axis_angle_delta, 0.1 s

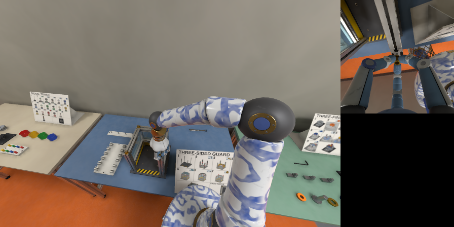R 314 267 274, -6 1 -100, -65 -76 3, 8, tips 0 -12 146, 10 6 146, -10 7 146. Base. Camera 22 164 852, 73 12 -67, 16 -99 0

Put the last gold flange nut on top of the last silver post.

position: 0.0 -0.1 -0.5; gripper: 0.0; thumb: 0.1 1.0 -0.5; index: -1.8 -0.8 -1.1; middle: 1.5 -0.8 -0.9
